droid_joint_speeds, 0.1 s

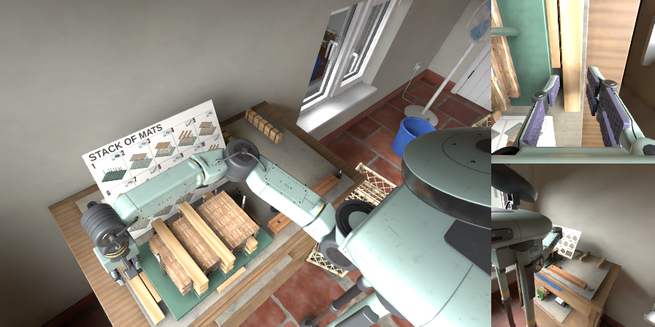R joints -12 106 -91 80 -74 92 -87, 575 468 61, -1 0 -100, 1 100 0, 39. Torso joints 620. Base. Camera 193 493 891, 43 -49 -76, -66 -74 11

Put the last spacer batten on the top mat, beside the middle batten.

[0.02, -0.02, -0.02, 0.03, -0.02, -0.03, 0.00, 0.67, 0.000, 0.000, 0.000, 0.00]
